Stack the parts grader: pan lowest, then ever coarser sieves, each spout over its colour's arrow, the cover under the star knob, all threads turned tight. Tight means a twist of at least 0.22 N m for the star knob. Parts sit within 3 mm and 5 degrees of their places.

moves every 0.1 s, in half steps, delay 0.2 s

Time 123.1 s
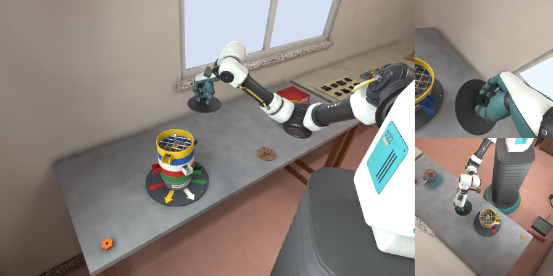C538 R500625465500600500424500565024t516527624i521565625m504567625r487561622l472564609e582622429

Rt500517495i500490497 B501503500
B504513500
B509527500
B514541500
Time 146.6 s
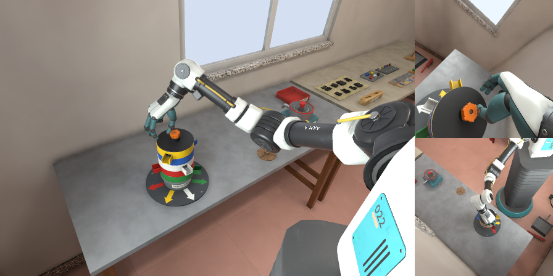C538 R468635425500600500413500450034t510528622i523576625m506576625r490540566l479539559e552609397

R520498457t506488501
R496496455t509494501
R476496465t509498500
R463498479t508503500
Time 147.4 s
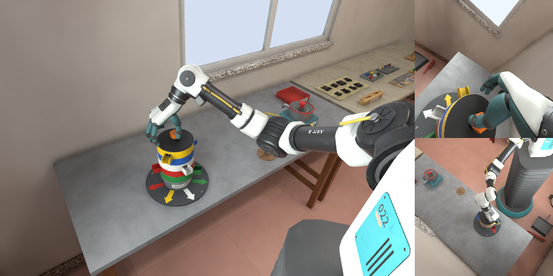C538 R467636418500600500413500451059t526503624i523576625m506576625r490540566l479539559e550613394

R505496542t483519501
R519496538t478519501
R521490534t473516500
R512478528t470510499
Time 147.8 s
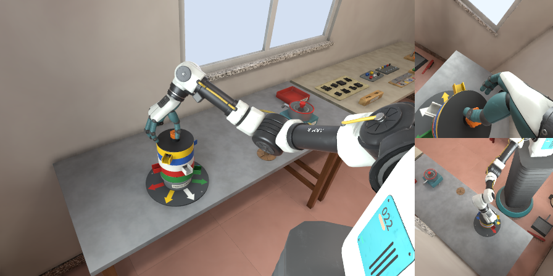C538 R468635422500600499413500451045t539516623i523576625m506576625r490540566l479539559e550610396

R508470521t468503499
R512468515t466500499
R522480511t465499499
R525488502t478502497
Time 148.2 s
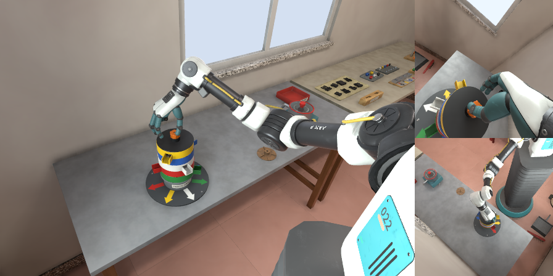C538 R471632424500600499413500451041t532520623i523576625m506576625r490540566l479539559e553609398

R523502492t504496501
R514508490t512495502
R507516494t513496502
R503520497
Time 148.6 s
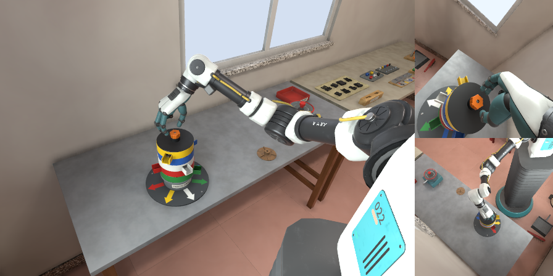C538 R475632425500600500413500450042t508519623i523576625m506576625r490540566l479539559e560608402

R502518499
R502508499
hold
hold
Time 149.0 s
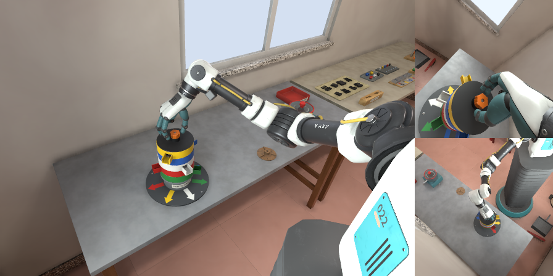C538 R476636425500600500413500450044t515518624i523576625m506576625r490540566l479539559e561609401

hold
R501496498500496500500t500505500i500496500m500495500
R501496496500492500500
R503496495500490500500i500496500
R503496495500490500500t500503500i500496500m500495500
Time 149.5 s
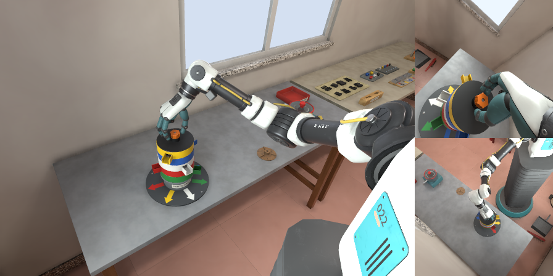C538 R476636425500600500415500448037t515521624i523573625m506572625r490540566l479539559e560609401

R503496495500490500500t500503500i500496500
R503496495500490500500i500496500m500496500
Rt500503500i500496500m500495500
Rt500503500i500496500
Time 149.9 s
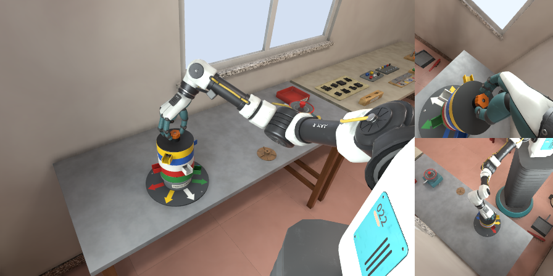C538 R476636425500600500418500442029t515524624i523569625m506568625r490540566l479539559e559608401

Rt500499500i500496500m501500500
Rt500500501i500501500m500499500
Rt501512498i499496499m500494498r500500499l500500499
R501498498500504500500t502524493i499489497m499488496r500500497l500500497
R501496498500526500500t503532488i498484495m499484493
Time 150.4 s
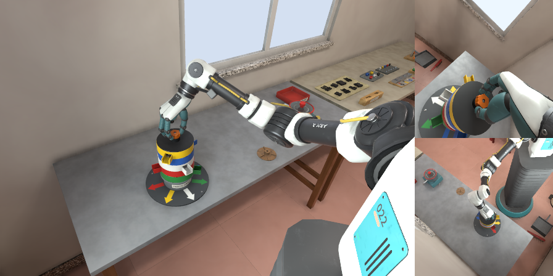C538 R476635425500600500419500442026t515525625i523567625m506566625r490540566l479539559e559608401

R499496498502552499500t503530488i498486495r500500497
R499496498502566499500t502531488i498487495m500482492r500500497l501501498
R499496498501570502500i498487496l501501498
R499496498501570502500r500500497l501501498
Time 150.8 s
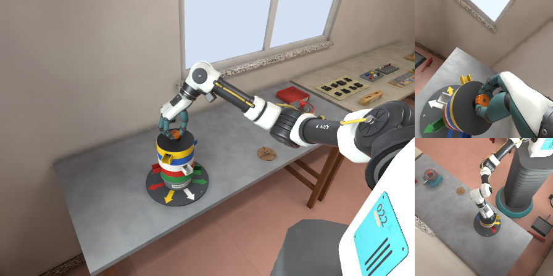C538 R476636425500600500408500461021t516528624i523563624m505565625r491540563l479539556e563609401

R499496498500568500500r500500497l500500498
R498496499500568500500
R498496499500570500500r499501497l500500498
R499496498500570500500
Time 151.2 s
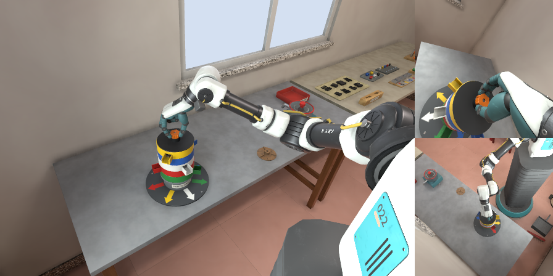C538 R476636425500600500401500514021t515528624i524562625m507565625r491540559l479540553e571615398

R499496498500566500500
R500496500500542500500m498481492r500501499l500501499
R502496499502518499500
hold
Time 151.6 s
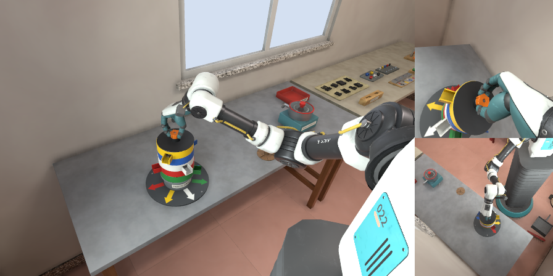C538 R475636424499600500415500553020t513528624i524561625m507565625r490541557l479541552e565623390

Rt505531488r500502499
hold
R502496499499512498500
R502496499499534498500
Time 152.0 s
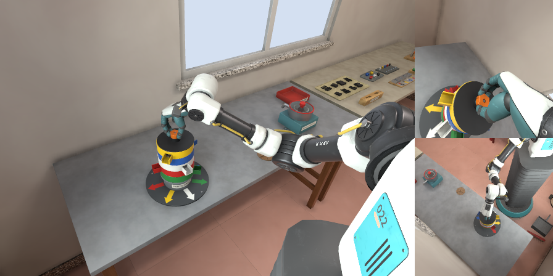C538 R475636424499600500416499554020t514528624i524562625m505565625r490542556l478541551e565623390

R502496499500550500500
R502496499502556499500
R502496499502558499500
R504496501499558498500
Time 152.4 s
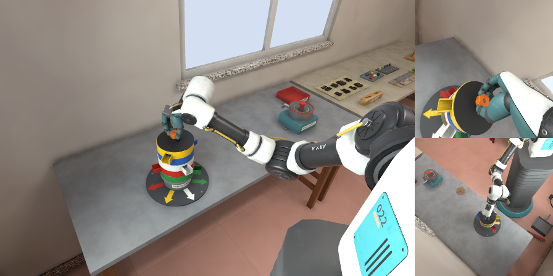C538 R475636425499600500435500576020t514528624i524562625m505565625r490543556l478541551e557627382

R504496501499558498500
R504496501499558498500
R506496498502548499500
R506496498502526499500
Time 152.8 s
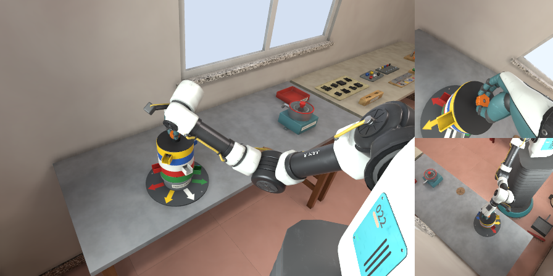C538 R475636425500600500470500595020t513528624i524561625m505565626r490543556l478541551e546628373

Rt508531488i498489496m500480491
hold
hold
R506496498499522498500
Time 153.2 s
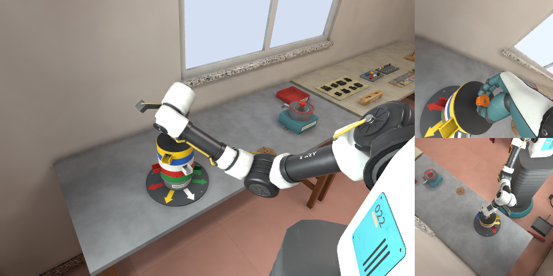C538 R475636425499600501480499598020t512528624i524561625m506565626r490543556l478541551e543628371

R506496498498542499500
R504496499500554500500
R506496498500554500500t509531488
R508496498500554500500m498481492
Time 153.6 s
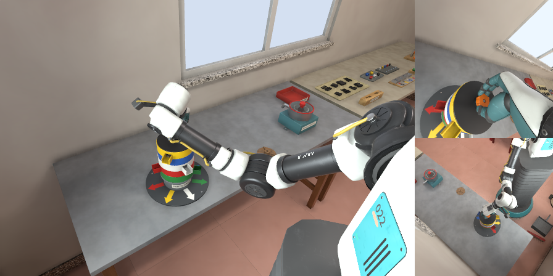C538 R475636425500600500498500600020t512528624i524561625m507565626r490543556l478541551e539627369

R508496498500552500500
R508496498499536498500t512531488
R507496496m499480491
Rm499479490
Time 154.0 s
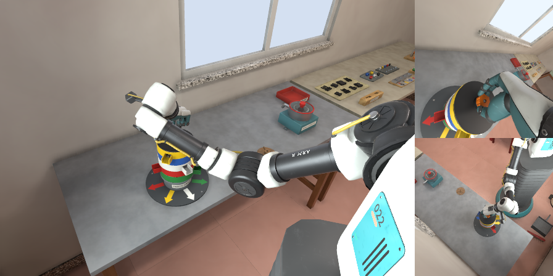C538 R474636426500600501533499594020t511528624i524560624m506566626r490543556l478541551e531622366

R507496496498502501500
hold
Rt513531487
Rt507516495i498495498m499489496
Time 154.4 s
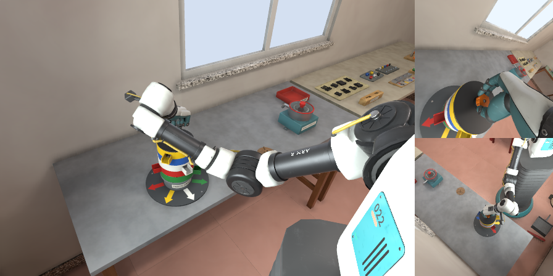C538 R475636426500600501535500594020t512528624i524560624m507566626r490543556l478541551e530621367

Rt499500500i500499500m500499500
Rt499498500i500502500m500502500
Rt500496500i500504500m500504500
Rt501491500i500511500m500509499r500499502l500499502
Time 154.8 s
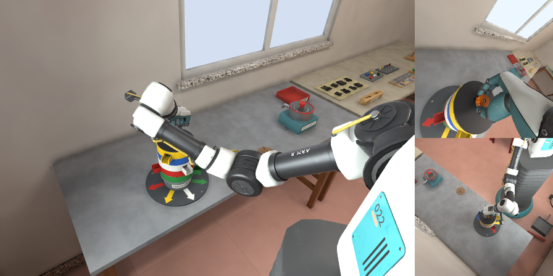C538 R475636426500600501535500594022t512527624i525561625m508567626r490543556l478541551e530621367

Rt502490500i500516500m499512499r500497503l500499504
Rt502493500i498515500m499507499r500499505l500499503
Ri498507500m499502500r500499503l501499505
Rt501500500i499500500m499498500r499501505
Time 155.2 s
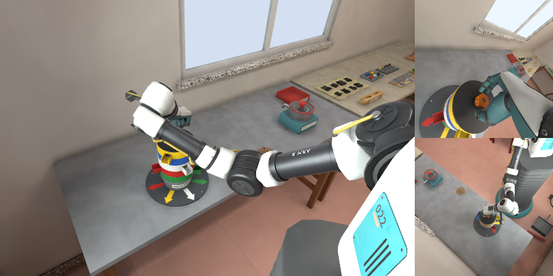C538 R476635426500600500536500593046t514517624i525577625m507579625r490541559l478540554e530621367

Rr500499505l501499504
Ri500498500m500499500l500500502
Rr500499503
Rl500500501
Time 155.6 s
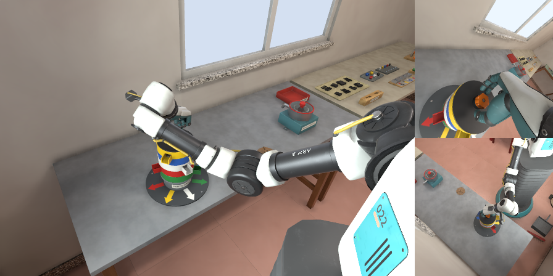C538 R475636426500600500535500593045t515517624i524577625m506577625r490541564l479539559e530621367

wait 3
R501496498500494500500
R501496498500464500500
R501496496500432500500
R503496495500412500500
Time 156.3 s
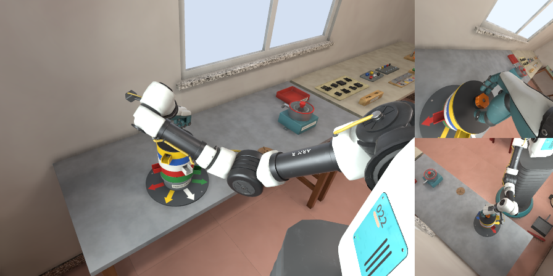C538 R475636426500600500527500596045t515517624i524577625m506577625r490540566l479539560e532623367

R503496495500410500500
R503496497501408502500
R501496496501408502500
R501496496500408500500
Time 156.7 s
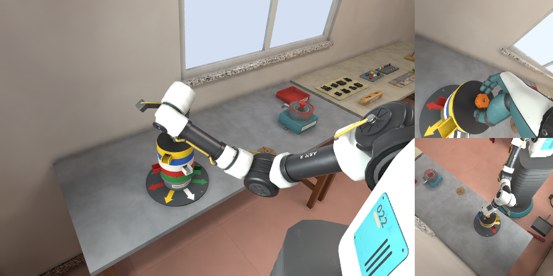C538 R475636425500600500474500597045t515517624i524577625m506577625r490540566l479539560e542628371

R503496495500414500500
R503496495500444500500
R501496496499476502500
R499496496
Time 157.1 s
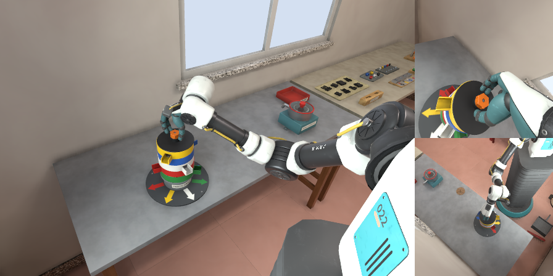C538 R476636425501600501422500562045t515517624i524577625m506577625r490540566l479539560e562625387

hold
hold
hold
hold
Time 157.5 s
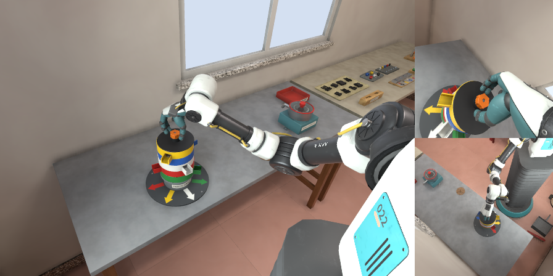C538 R475635425500600500421500561045t515517624i524577625m506577625r490540566l479539560e563625388

R500498500
R500498500
hold
hold
Rt500505500i500496500m500495500
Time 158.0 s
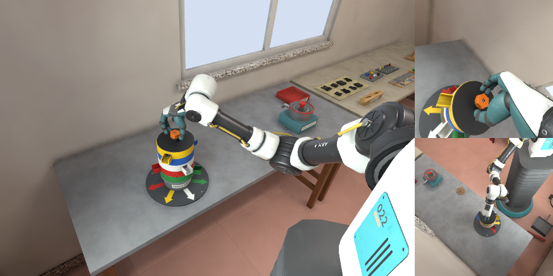C538 R475636425500600500421500561045t515517624i524577625m506577625r490540566l479539560e563624388

hold
Ri500496500m500495500
Rt500504500i500496500m500495500
Ri500496500m500495500
Rt500503500i500496500m500495500
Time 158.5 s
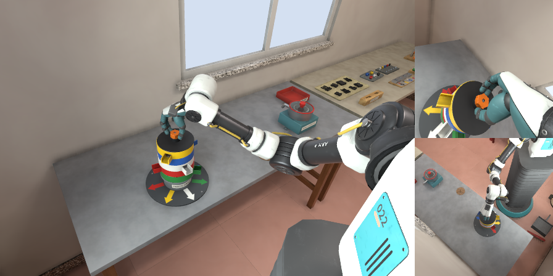C538 R475636425500600500421500561034t515522624i524572625m506571625r490540566l479539560e563624388

Rt500499500i500496500m500495500
Ri500496500m500495500
Rm500501500
Ri500496500
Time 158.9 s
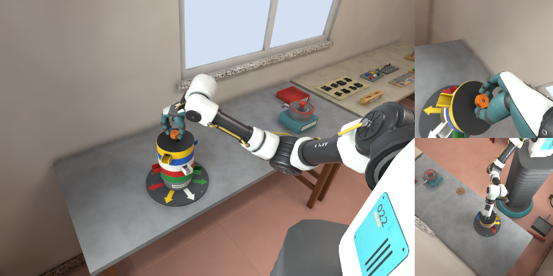C538 R475636425499600500421500561029t515522624i524567625m506566626r490540566l479539560e563624388

Ri500499500m500501499
Rt501512498i499496499m500493498r500500499l500500499
Rt502519496i499493498m499489497r500500497l501500497
Rt501515497i499494499m499491498
Rt501516496i499493498m499490497r500500497
Rt501519495i499492498m500489496r500500497l501500497
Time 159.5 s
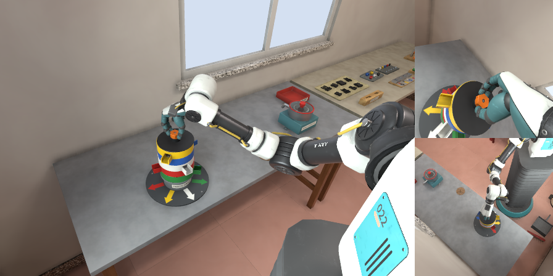C538 R475636425500600500421500561025t515525624i524565625m506565625r490540565l479539559e563624388

Rt501520494i499492497m500488495
Rt501522493i498490497m500486495r500500497
Rr500500497l500500498
Rl500500498
hold
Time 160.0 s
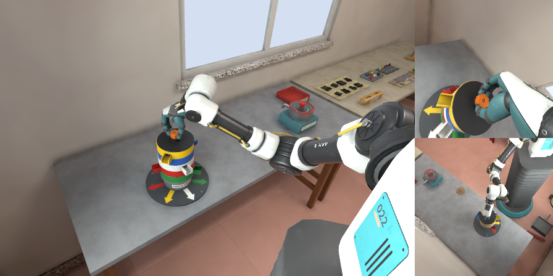C538 R475636425500600500421500561023t515526624i524563625m506565625r490540560l479539555e563624388

Rr500501498l500501498
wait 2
R501496498500504500500t501524493m500485494r500501499l500501499
R501496498500520500500t502527491i498489497m500483493
R502496499500538500500t502530489i498488496m499482492r499501499
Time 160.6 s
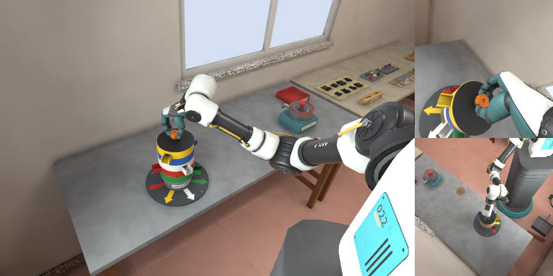C538 R475636425499600500421500561023t515526624i524563625m506565626r490540557l479540552e563624388

R502496499499550498500t503531488m499481491r499502499l500501500
R502496499501554498500t506531488
R504496501502556499500t509531489m499480491
R505496503502552499500t512531489m498479491
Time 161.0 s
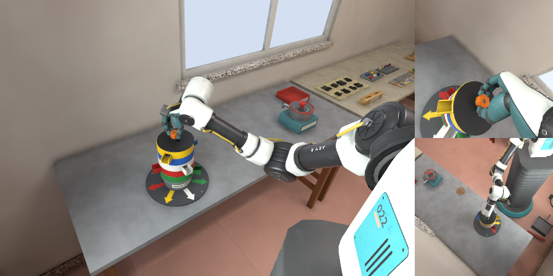C538 R475636425499600499435500576022t510527624i524561624m506566626r490542556l478541551e557627382

R507496504499536498500
Rt516531489i498493498m498478490
R511496503
R511496503502504499500t520531488m497477489
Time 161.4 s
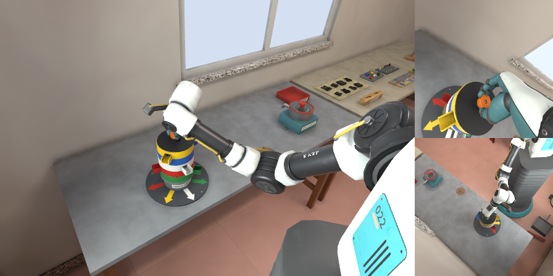C538 R474636425500600499462500593020t504527623i524558624m508566626r490543556l478542551e547628375

hold
Rt521532488i497493497
Rt510517496i499497498m499488495
Rt499500500i501500500m501500500
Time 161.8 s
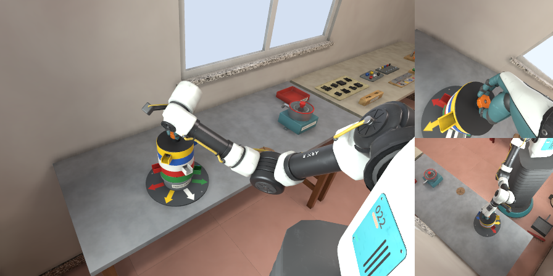C538 R474636425499600500462500593020t507527623i524558624m507567626r490543556l478542551e548629374

Rt499498500i501502500m501502500
Rt499496500i500504501m501504500
Rt502491499i499513500m500509499r500499502l500499501
Rt506489500i499517500m499511498r501497503l500500503
Rt507494501i499517500m498506500r500498506l500499503
